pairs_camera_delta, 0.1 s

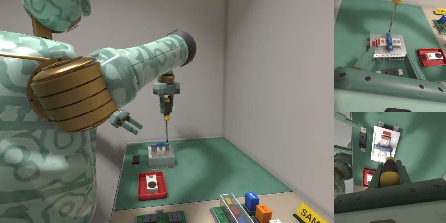R -3 -5 871, -1 97 23, 83 -12 54, 29. L -133 79 894, 84 55 0, -12 19 -97, 70. Base. Camera 388, -3 -98 -19

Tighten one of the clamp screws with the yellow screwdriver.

R: position x=+0 y=+0 z=+0 rotation rx=-0.8 ry=-28.4 rz=-5.6 grip=-29 | L: position x=+0 y=+0 z=+0 | base forward=+0 left=+0 turn_left=+0.0
